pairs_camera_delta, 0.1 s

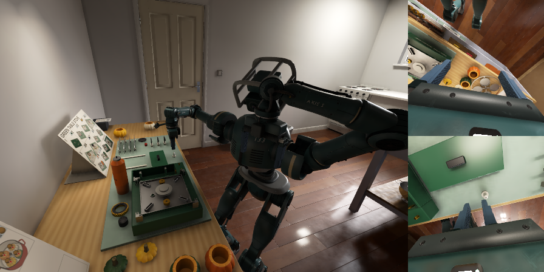R -186 61 1094, -2 91 41, -30 -40 87, 27. L 175 61 576, -2 91 42, 67 33 -67, 110. Base. Camera 618, 2 -91 -42

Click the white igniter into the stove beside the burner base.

R: position x=-2 y=+5 z=+29 rotation rx=+0.3 ry=-2.0 rz=-0.4 | L: position x=+0 y=+0 z=+0 | base forward=+0 left=+0 turn_left=+0.0
